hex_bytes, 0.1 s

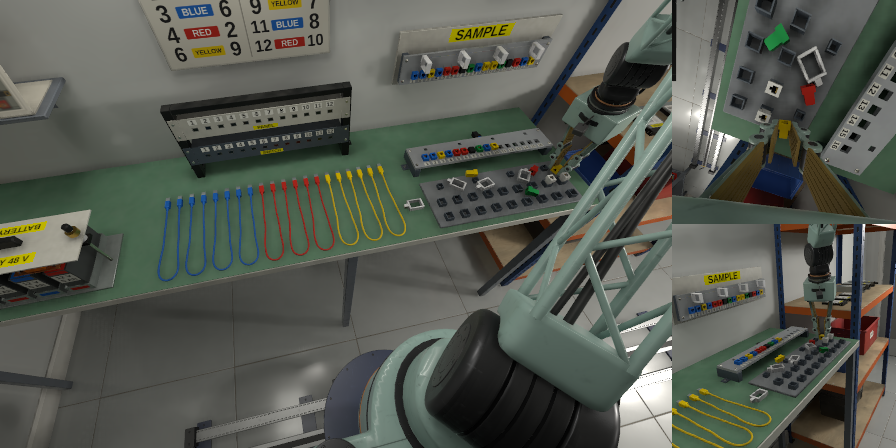R 711 693 673, 16 98 8, -46 1 89, 21. Base. Camera 1579, 0 84 55, 100 0 0

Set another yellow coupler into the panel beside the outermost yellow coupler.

7F68057DA800800800ED4800800800
